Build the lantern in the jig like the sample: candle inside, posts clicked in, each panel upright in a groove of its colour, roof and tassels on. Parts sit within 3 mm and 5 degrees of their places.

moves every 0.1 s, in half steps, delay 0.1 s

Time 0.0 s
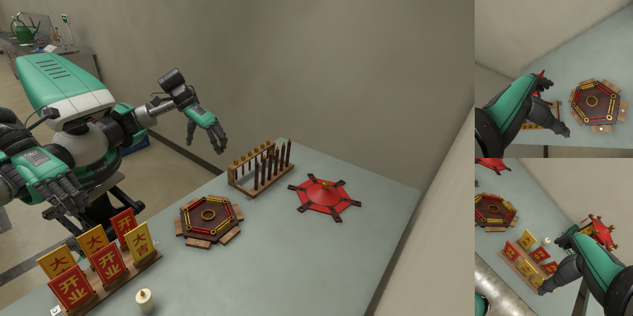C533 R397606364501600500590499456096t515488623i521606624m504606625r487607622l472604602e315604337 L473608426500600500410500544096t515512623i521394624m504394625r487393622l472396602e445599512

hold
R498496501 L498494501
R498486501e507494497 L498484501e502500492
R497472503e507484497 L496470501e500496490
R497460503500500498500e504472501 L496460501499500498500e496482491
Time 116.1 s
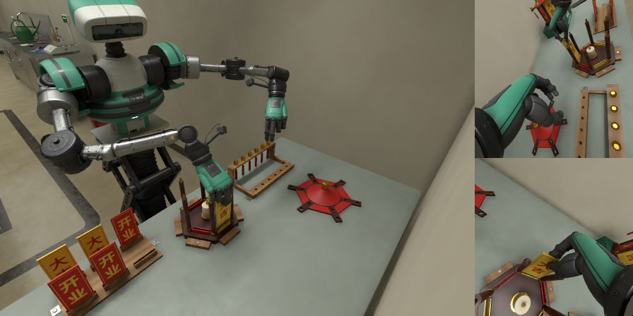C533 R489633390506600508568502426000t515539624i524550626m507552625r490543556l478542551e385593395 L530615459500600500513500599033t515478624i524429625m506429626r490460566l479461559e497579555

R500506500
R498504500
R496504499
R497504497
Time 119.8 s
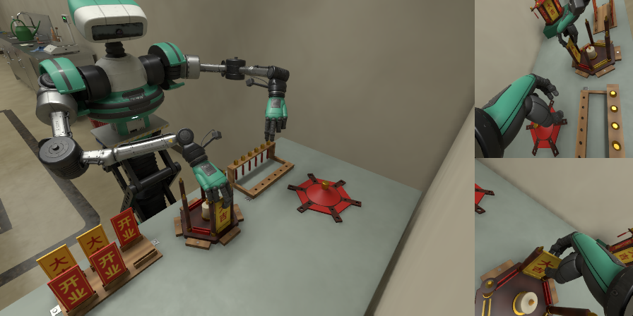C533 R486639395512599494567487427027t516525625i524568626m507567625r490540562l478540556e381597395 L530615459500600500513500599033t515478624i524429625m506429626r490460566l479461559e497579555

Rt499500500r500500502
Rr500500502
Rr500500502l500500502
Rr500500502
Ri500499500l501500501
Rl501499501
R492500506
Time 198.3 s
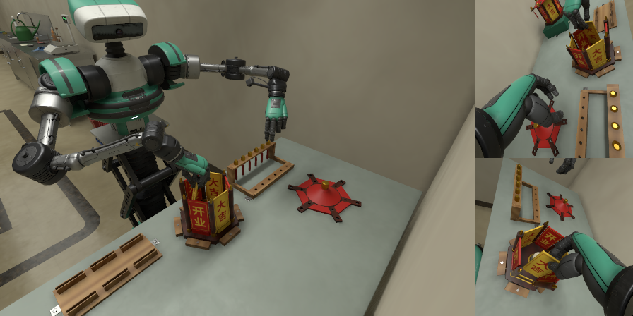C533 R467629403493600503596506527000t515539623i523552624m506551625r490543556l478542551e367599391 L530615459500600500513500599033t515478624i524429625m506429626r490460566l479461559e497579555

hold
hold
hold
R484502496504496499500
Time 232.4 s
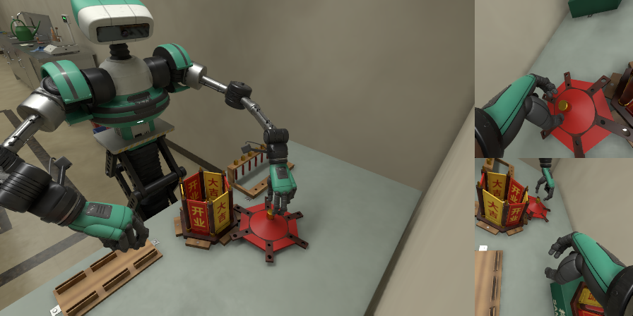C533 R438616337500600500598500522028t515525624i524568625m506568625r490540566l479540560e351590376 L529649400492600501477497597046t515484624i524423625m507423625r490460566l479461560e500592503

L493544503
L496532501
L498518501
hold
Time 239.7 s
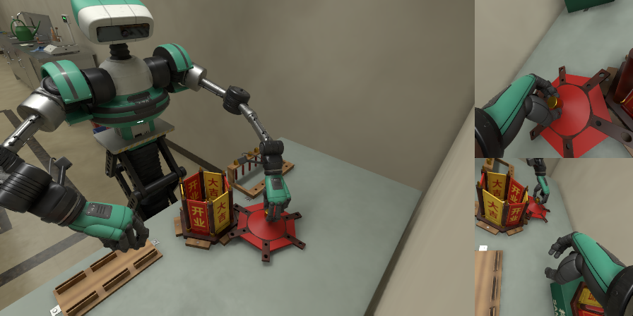C533 R438616337500600500598500522028t515525624i524568625m506568625r490540566l479540560e351590376 L525659401491600501477497597020t515471624i524436626m506436624r490460562l479460556e499597503

Ll500500498
Lr500499497l500500498
hold
Lr500499498l500499498
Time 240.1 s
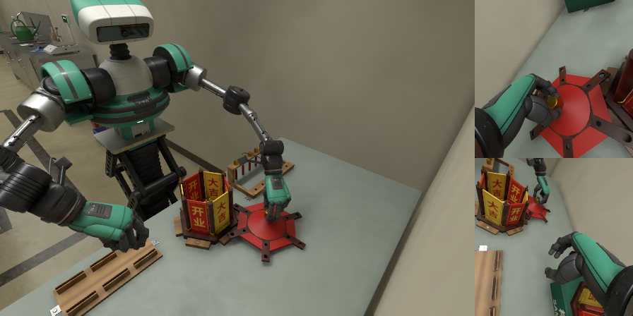C533 R438616337500600500598500522028t515525624i524568625m506568625r490540566l479540560e351590376 L525659401491600501477497597020t515471624i524436626m506436625r490459558l479460553e499597503

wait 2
L500496502i498511496r500499499l500499499
L500492500
L502486500
L502482499r499499499
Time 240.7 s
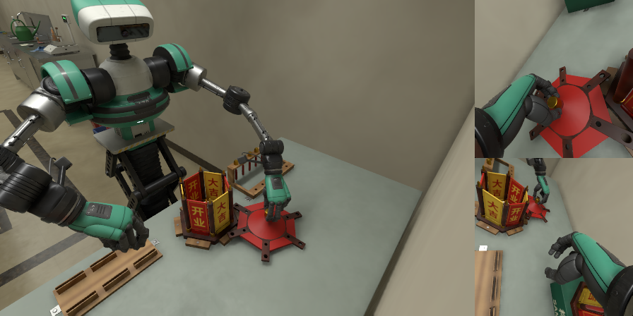C533 R438616337500600500598500522028t515525624i524568625m506568625r490540566l479540560e351590376 L525659401491600501477497597020t514471624i524436626m506436625r490458556l478458551e499597503

L504482499
L506482499500500498500
L508482500501500496500
L508482500499500494500
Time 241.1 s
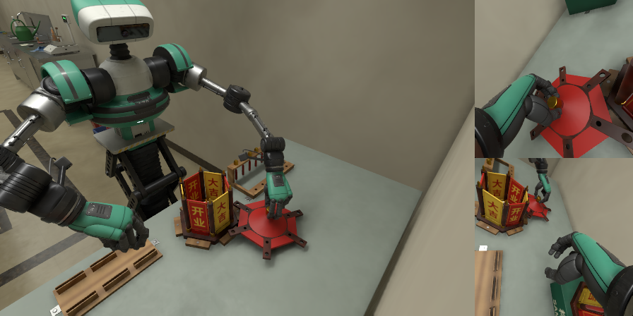C533 R438616337500600500598500522028t515525624i524568625m506568625r490540566l479540560e351590376 L526655400492600501477497597020t514471624i524436625m506436625r490457556l478458551e499596503

L506484499
L506488501499500496500
L504494501
hold
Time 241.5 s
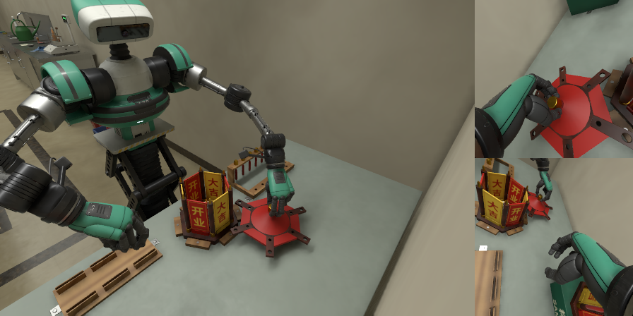C533 R438616337500600500598500522028t515525624i524568625m506568625r490540566l479540560e351590376 L528652400495600500477498597020t514471624i524436625m506436625r490457556l478458551e500595503

hold
hold
L502488500
L504476499499500498500
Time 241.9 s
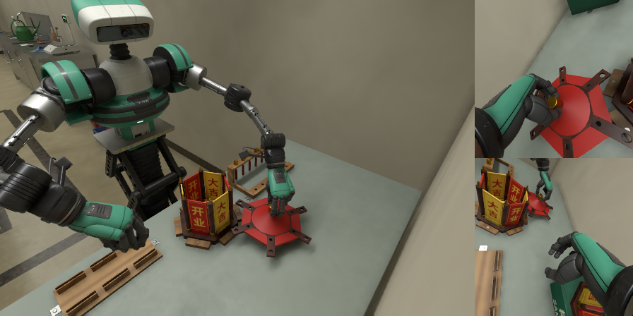C533 R438616337500600500598500522028t515525624i524568625m506568625r490540566l479540560e351590376 L528652400496600500477499597020t514471624i524436625m506436625r490457556l478458551e500595503

L508460500497500495500
L508450500497500493500
L508436500499500494500e511470505
L508426500499500496500e514462503
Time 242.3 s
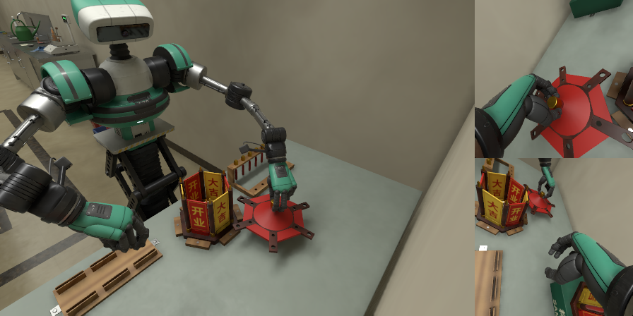C533 R438616337500600500598500522028t515525624i524568625m506568625r490540566l479540560e351590376 L530646400498600499477501597020t514471624i524436625m506436625r490457556l478458551e501592505

L508418500
L504414499
L502410499
L496412501
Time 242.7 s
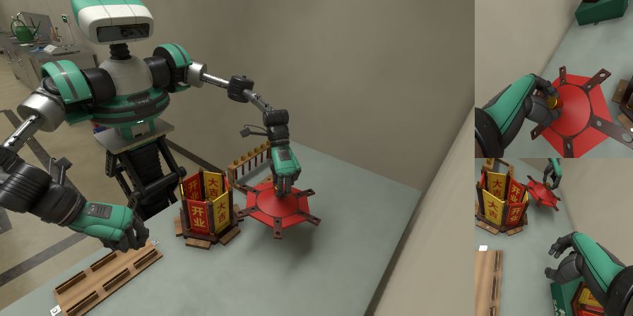C533 R438616337500600500598500522028t515525624i524568625m506568625r490540566l479540560e351590376 L531630400500600498477502597020t514471624i524436625m506436625r490457556l478458551e503585505

L478420505
L459428507
L442444509500496500500
L432460511500494500500
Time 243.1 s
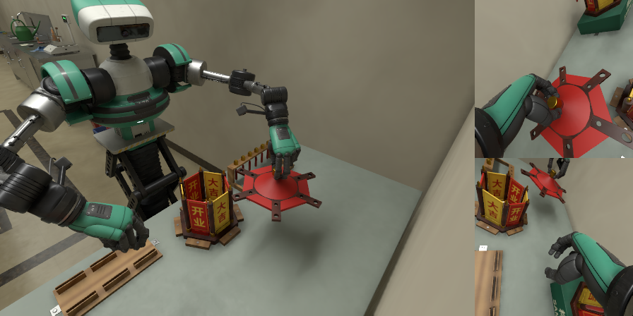C533 R438616337500600500598500522028t515525624i524568625m506568625r490540566l479540560e351590376 L528613400500600498477502597020t514471624i524436625m506436625r490457556l478458551e505579506

L427476514502488500500
L423486513502484500500e505490515
L421496512500480500500e504492511
L419502512500478500500e501496502
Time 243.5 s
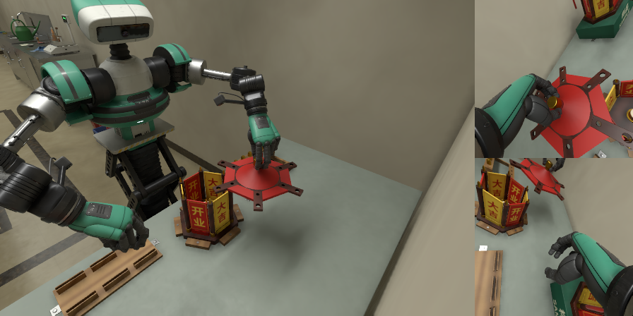C533 R438616337500600500598500522028t515525624i524568625m506568625r490540566l479540560e351590376 L513607403501600499469501595020t514471624i524436625m506436625r490457556l478458551e506577510

L417506511502476500500
L417508511502476500500t502482495i498512496m500508497
L421506512500476500500
L425506513500480500500
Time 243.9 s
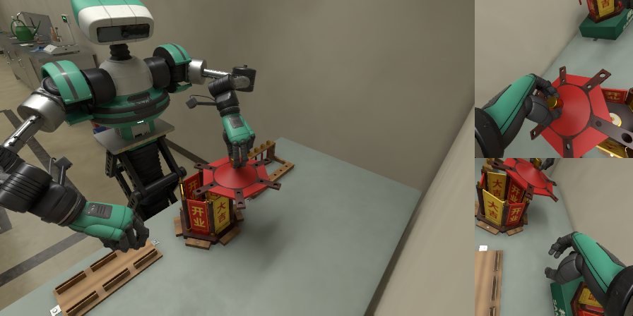C533 R438616337500600500598500522028t515525624i524568625m506568625r490540566l479540560e351590376 L496608405501600499454502589020t514471624i524436625m506436625r490457556l478458551e506577509

L432506511500484500500
L439506508501488502500
L449508507501492502500
L459508507500496500500
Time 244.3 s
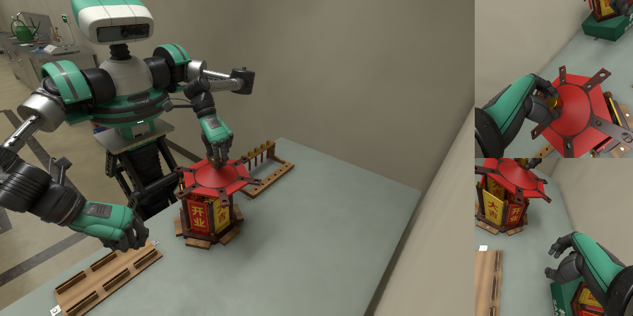C533 R438616337500600500598500522028t515525624i524568625m506568625r490540566l479540560e351590376 L481610408501600499443502582020t514472624i524436625m506436625r490457556l478458551e504578504

L470508505500498500500
L478506505
L485502503e499494496
L491500502
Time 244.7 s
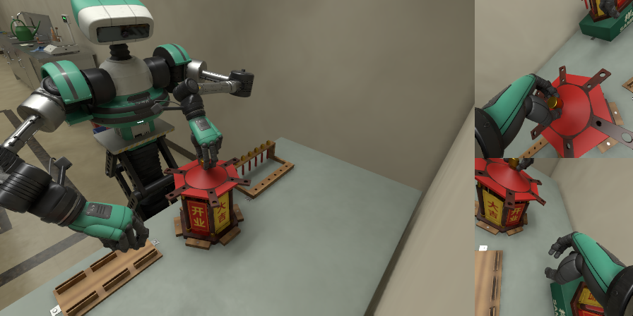C533 R438616337500600500598500522028t515525624i524568625m506568625r490540566l479540560e351590376 L474612409501600499441502581020t514472624i524436625m506436625r490457556l478458551e503579502

L496498501
hold
hold
L498506500502500499500
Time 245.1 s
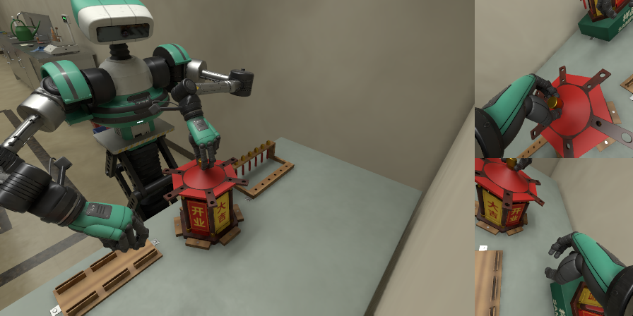C533 R438616337500600500598500522028t515525624i524568625m506568625r490540566l479540560e351590376 L473612409501600499441501581020t514472624i524436625m506436625r490457556l478458551e503579502

L498512501
L498514501
L498512500
L500510500
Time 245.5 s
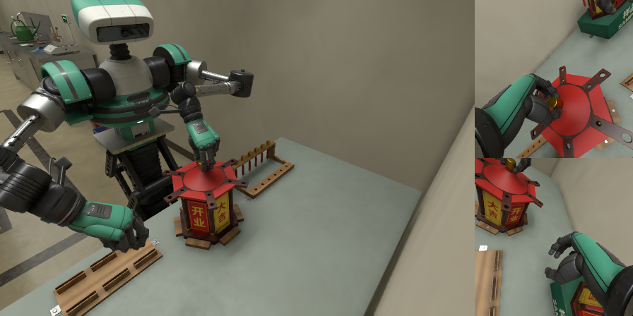C533 R438616337500600500598500522028t515525624i524568625m506568625r490540566l479540560e351590376 L473615409501600500441501581020t514472624i524436625m506436625r490457556l478458551e503579501

L500510500
L500512502500498500500
L498512500
L498506500
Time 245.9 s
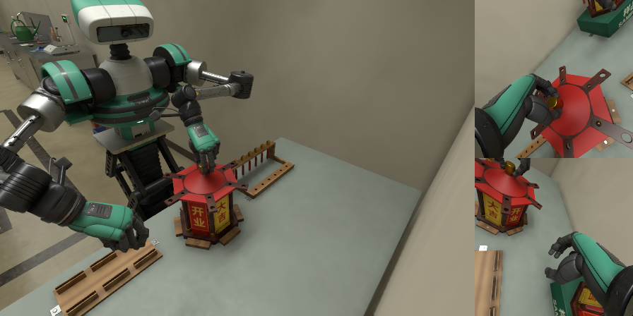C533 R438616337500600500598500522028t515525624i524568625m506568625r490540566l479540560e351590376 L473617409501600500441501580020t514472624i524436625m506436625r490457556l478458551e503581501

hold
hold
L500504500
L500508500
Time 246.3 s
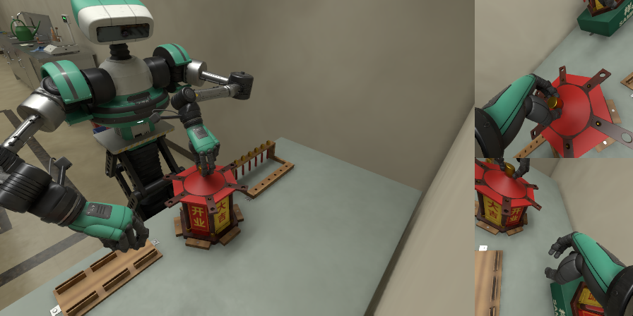C533 R438616337500600500598500522028t515525624i524568625m506568625r490540566l479540560e351590376 L473618409502600500440501580020t514472624i524436625m506436625r490457556l478458551e503581501

L500510500
L500506500500500498500
L502504500
L500504500
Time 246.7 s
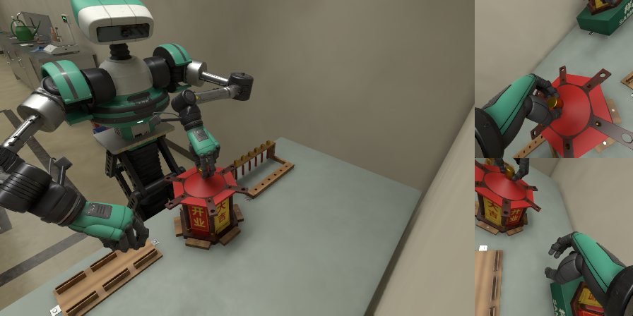C533 R438616337500600500598500522028t515525624i524568625m506568625r490540566l479540560e351590376 L473620409502600500440501580020t514472624i524436625m506436625r490457556l478458551e503582501

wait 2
Lt501486496i498509497m500506497
Lt500495499i499503499m500502499
Lt500501500i500499500m500499500
Lt500501500i500499500m500499500
Lt500502500i500498500m500498500
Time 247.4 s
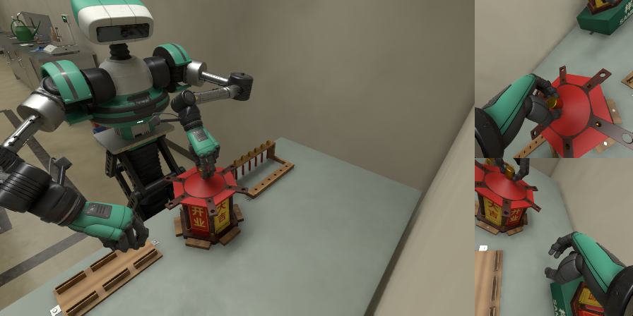C533 R438616337500600500598500522028t515525624i524568625m506568625r490540566l479540560e351590376 L473620409502600500440501580022t514473624i523436625m506436625r490457556l478458551e503582501

L500502500t500502500i500498500m500498500
Lt501505500i500494500m500494500r500501501l500501501
Lt501505500i500494500m500494500r501503503l500500503
Li500495500m500495500r500502506l500501504
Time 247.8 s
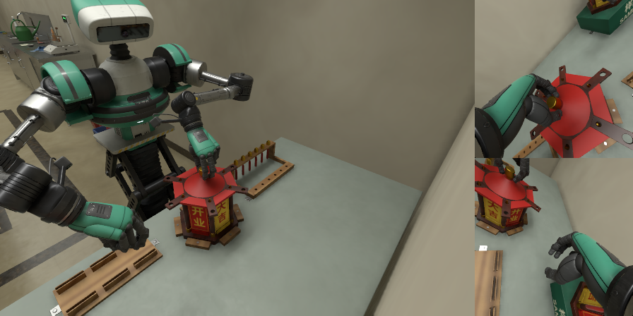C533 R438616337500600500598500522028t515525624i524568625m506568625r490540566l479540560e351590376 L473621409502600500440501580028t514475624i523432625m506433625r490458556l478458551e502582501

Ll501502506
L500496502r500500503
L500478502r500500502l500501502
L501458502r500500502l500500502
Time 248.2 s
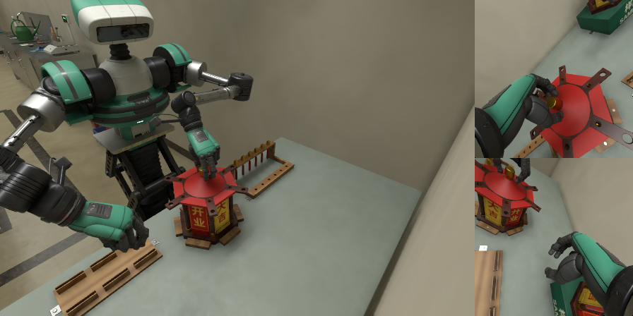C533 R438616337500600500598500522028t515525624i524568625m506568625r490540566l479540560e351590376 L473621409502600500440501580036t515479624i524428625m506428625r490460562l478460557e503582501

L503452505r500500502
L507460512r500500502
L520476527500502500500r500500502e513486532
L535494545r500500502l501501501e519494558
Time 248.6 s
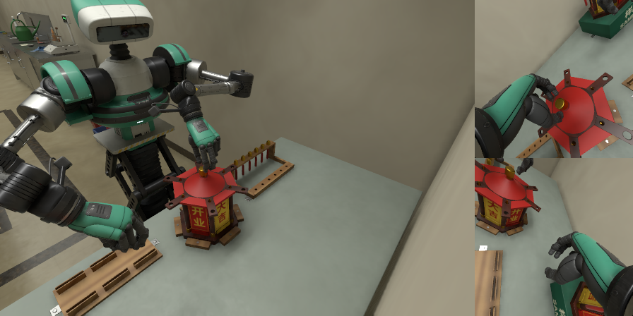C533 R438616337500600500598500522028t515525624i524568625m506568625r490540566l479540560e351590376 L474613410502600500440501580037t515479624i524427625m506428625r490460564l478460559e503579501

L550516565500502502500e520506583
L561532580501504502500e518512607
L566542585e511512620
L566546585500504502500
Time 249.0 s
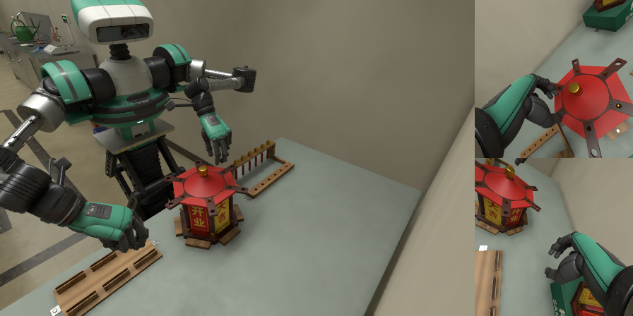C533 R438616337500600500598500522028t515525624i524568625m506568625r490540566l479540560e351590376 L483615422502600500442501581037t515479624i524427625m506428625r490460566l479461560e507579518

L563550583500504502500
L561556582500504500500
L559558580500504500500
L556558575502504500500
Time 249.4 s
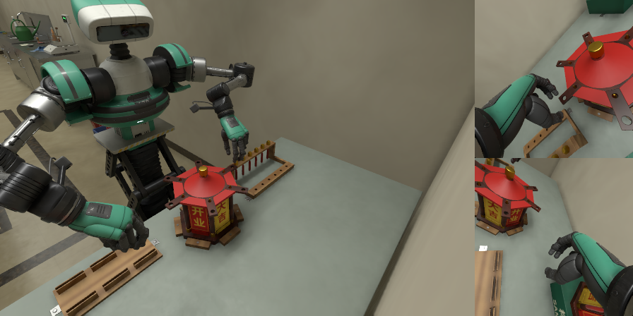C533 R438616337500600500598500522028t515525624i524568625m506568625r490540566l479540560e351590376 L497625439501600500444501583037t515479624i524427625m506428625r490460566l479461560e506581543

L546552558
L530542538
L516524518500500500500
L505508505
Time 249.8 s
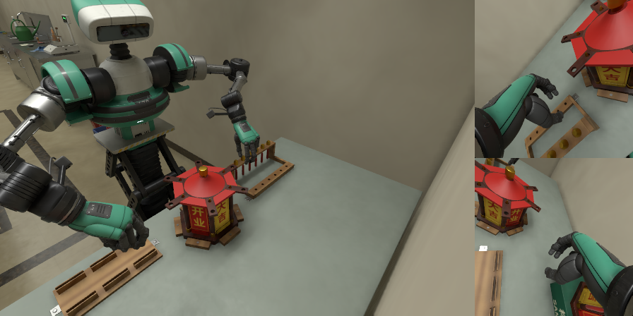C533 R438616337500600500598500522028t515525624i524568625m506568625r490540566l479540560e351590376 L506636452501600500446500584037t515479624i524427625m506428625r490460566l479461560e501580557

hold
L498500500
B499500500
B490502500
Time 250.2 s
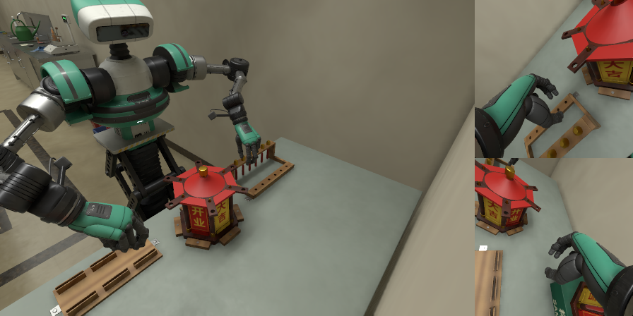C533 R438616337500600500598500522028t515525624i524568625m506568625r490540566l479540560e351590376 L507637453501600500446500584037t515479624i524427625m506428625r490460566l479461560e500580558

B477505500
B465507501
B464507501
B473505501
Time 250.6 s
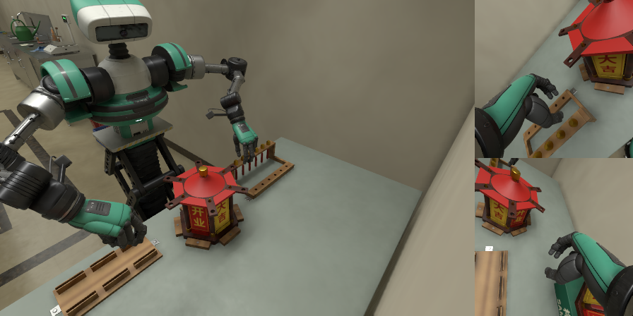C533 R434617343500600501598500522028t515525624i524568625m506568625r490540566l479540560e347590382 L503638458500600501446499584037t515479624i524427625m506428625r490460566l479461560e496580565

hold
hold
hold
hold
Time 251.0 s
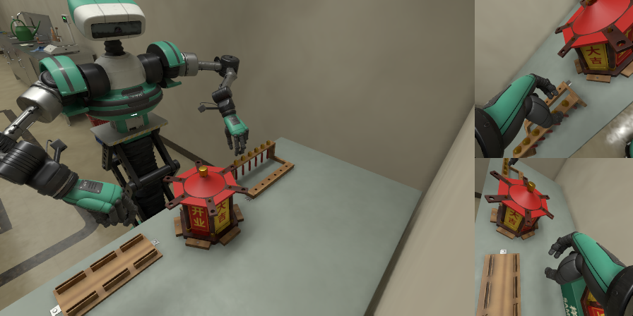C533 R428615351501600499597499522028t515525624i524568625m506568625r490540566l479540560e342590388 L497637467501600500446501584037t515479624i524427625m506428625r490460566l479461560e491580571

hold
hold
hold
hold
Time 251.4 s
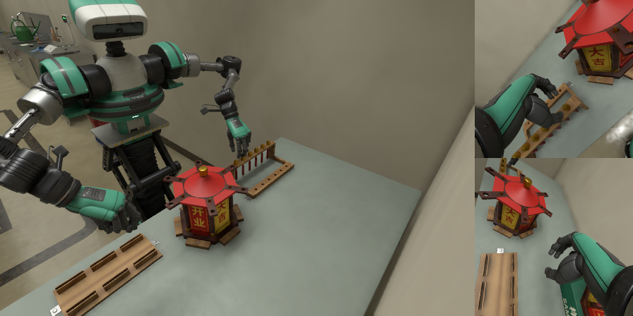C533 R429616350500600500597500522028t515525624i524568625m506568625r490540566l479540560e343590387 L498637465501600500446500584037t515479624i524427625m506428625r490460566l479461560e491580570

hold
hold
L500512498t500499500i500502500m500501500
L498528500t501498500i500501500m501500500
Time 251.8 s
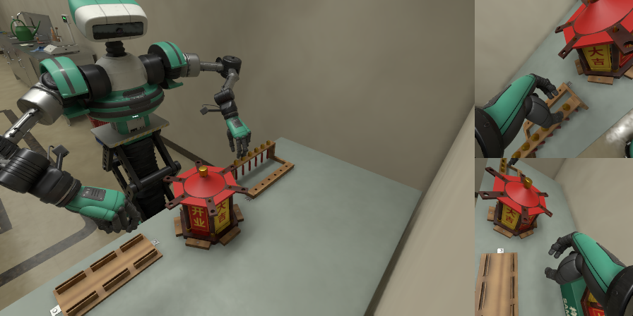C533 R430616349500600500597500522028t515525624i524568625m506568625r490540566l479540560e343590388 L498638465500600501446500584037t515479624i524427625m506428625r490460566l479461560e491580571

L498544500t501492499i500504499m500503499r500500499l500500499
L500550498t501500500i500501500m500499500r500499500l500499500
L502542499500502502500t500494499i500504499m500503499r500500499l500500499
L500528498t499501501i500500501m500500501r500500501l500500501
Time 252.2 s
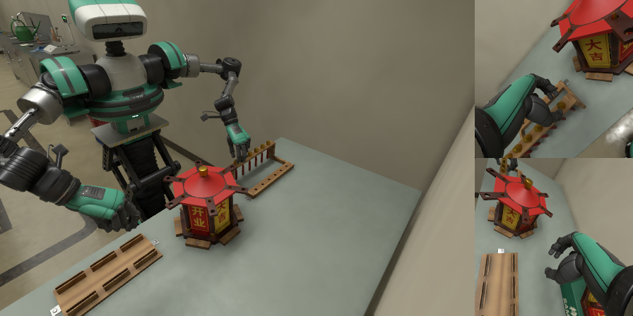C533 R429616350500600500597500522028t515525624i524568625m506568625r490540566l479540560e343590388 L498645465500600500446500584030t516475624i523430625m506429624r490460565l479461559e491583569

L500512500t500496500i500501500m500501500r500501500l500500499
Lt501490498i499505499m500505499r500499498l500500498
Lt500502500i500499500m500501500r500499500l501500500
Lr500500501l500500501
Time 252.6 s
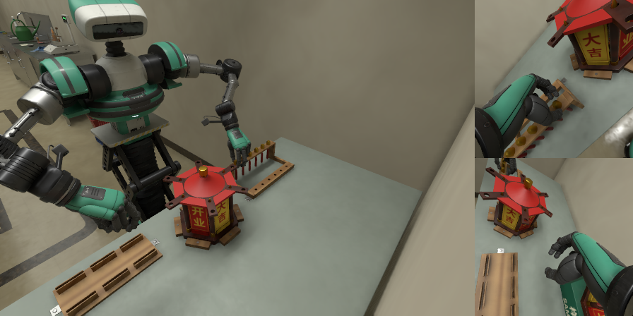C533 R430616349500600500597500522028t515525624i524568625m506568625r490540566l479540560e343590388 L498649464499600500447499584026t515473624i523432625m506431624r490460565l478461559e491584569

Lt499506501
L500498502499500498500t500503501m500499501
L497496505t500501500
hold
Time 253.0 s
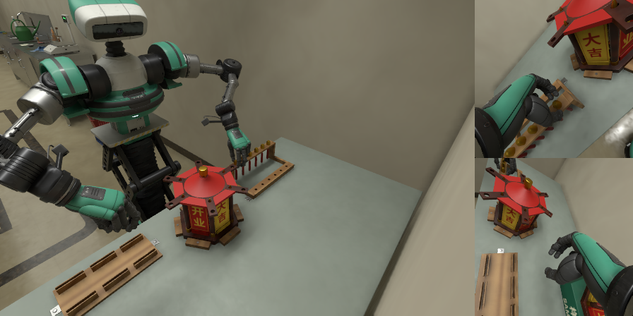C533 R430616349500600500597500522028t515525624i524568625m506568625r490540566l479540560e343590388 L498649464500600500446500584031t515477624i523430625m506431625r490460566l478461560e491584569

L500498502500498500500
hold
hold
Lt500498500i500503500m500503500
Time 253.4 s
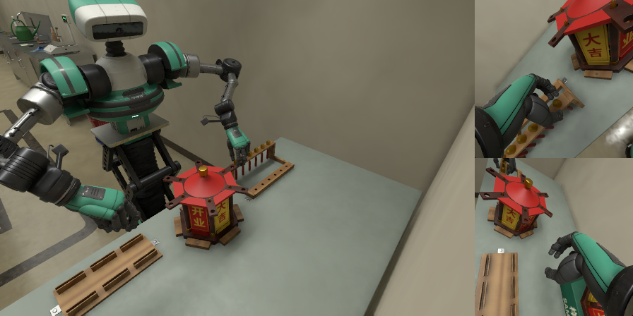C533 R429616350500600500597500522028t515525624i524568625m506568625r490540566l479540560e343590388 L498649465501600500446501584031t515477624i523430625m506430625r490460566l478461560e491584570

Lt500495500i500505500m500505500
Li500505500m500505500
Lt500496500i500505500m500505500
Lt500496500i500505500m500505500
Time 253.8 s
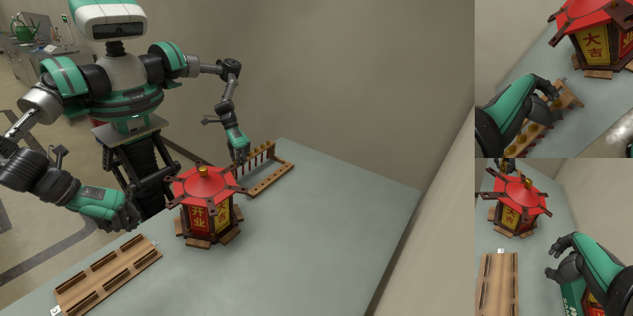C533 R430616349500600500597500522028t515525624i524568625m506568625r490540566l479540560e343590388 L498649465501600500446501584023t515473624i524434625m506435625r490460566l478461560e491584570

Li500505500m500505500
Lt500496500i500505500m500506500
Lt500496500i500506500m500506500
Lt500501500i500501500m500506500
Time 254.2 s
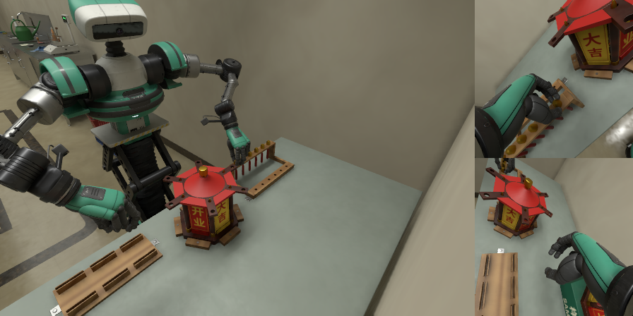C533 R430616349500600500597500522028t515525624i524568625m506568625r490540566l479540560e343590388 L498649465501600500446501584014t515470624i524439626m506441626r490460566l478461560e491584570

Lt500496499i500502499m500502499
Lt501490497i499504498m500503497r500499498l501500498
Lt501485496i499506498m500504497r500500497
L500498500t501489497i499505498m500504498l501499497
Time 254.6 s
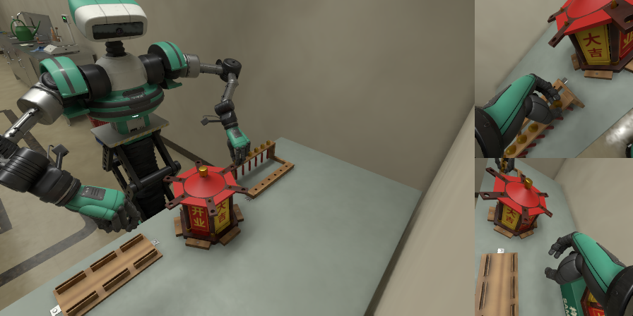C533 R430616349500600500597500522028t515525624i524568625m506568625r490540566l479540560e343590388 L498649465501600500446501584012t515470624i524441626m506443626r490460566l478461559e491584570

L500486500i499506498r500500497
L500470500r500500497l501500498
L500452502r500500497l500500498
L498438500
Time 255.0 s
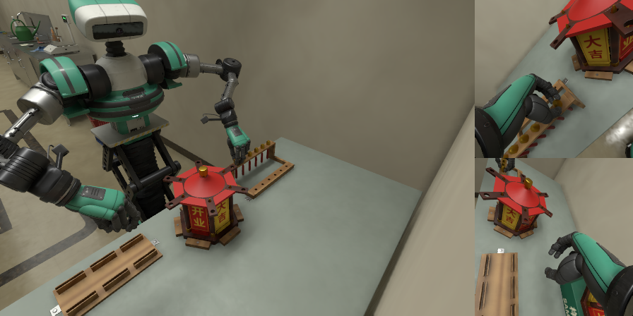C533 R430616349500600500597500522028t515525624i524568625m506568625r490540566l479540560e343590388 L498646465501600500446501584011t515468624i524441625m507443625r490460562l479460556e491583570

L500432500r500500497l500500498
L498430500
L498428500r500499497l500499498
L499422498
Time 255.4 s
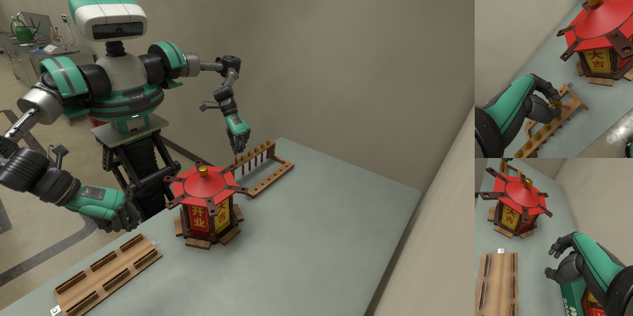C533 R429616349500600500597500522028t515525624i524568625m506568625r490540566l479540560e343590388 L498633465501600500446501584011t515468624i524441625m507443625r490460559l479460554e491580571

L493412488e510478482
L484402474r499499499l500499498e519478463
L474404455e527482438
L467414441
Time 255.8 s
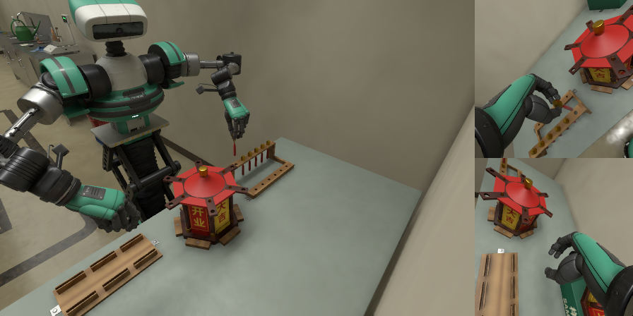C533 R430616350500600500597500522028t515525624i524568625m506568625r490540566l479540560e343590388 L496615462501600499446501584011t515468624i524441625m507443625r490459557l478459552e493576568

L459428429m499505498r500499499
L453440419
L448450414500502500500
L447460410
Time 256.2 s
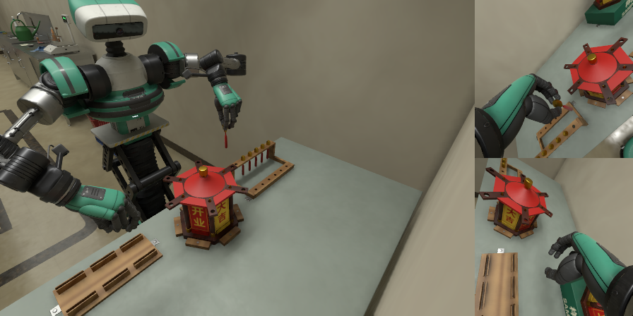C533 R430616349500600500597500522028t515525624i524568625m506568625r490540566l479540560e343590388 L488599448501600500446500584011t515468624i524441625m506443625r490458556l478458551e499573548

L446470407e494478386
L446480407e485478390
L444486405t502488497i498507498r500499500e476482392
L444494405500500502500t502487497m500505498e470486401
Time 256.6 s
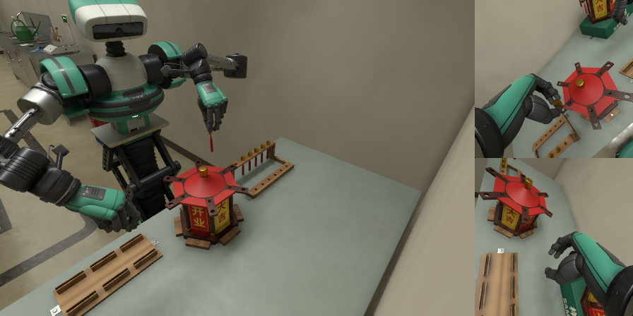C533 R430616349500600500597500522028t515525624i524568625m506568625r490540566l479540560e343590388 L477592429501600500446500584011t515468624i524441625m506443625r490458556l478458551e498569524

L444502405t502485495i498508497m500506497
L446506405
L446518407i499509497
L448526408t501486496
